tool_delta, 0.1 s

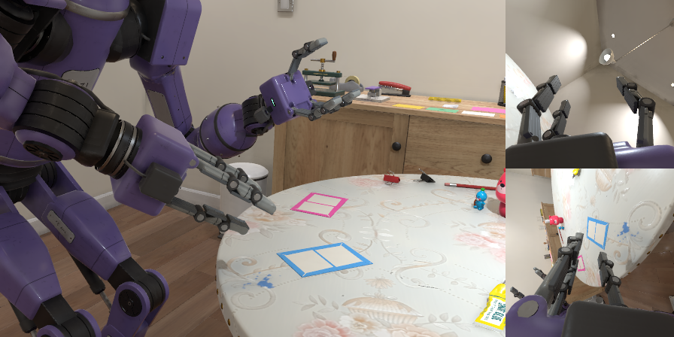R -6 222 598, 80 50 34, -51 86 -7, 35. L 145 69 916, 51 -46 -72, -43 -87 25, 96. Camera 1061, 1 27 96, 100 -3 0

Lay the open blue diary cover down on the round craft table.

R497483477499499513505 L500500500500500500499
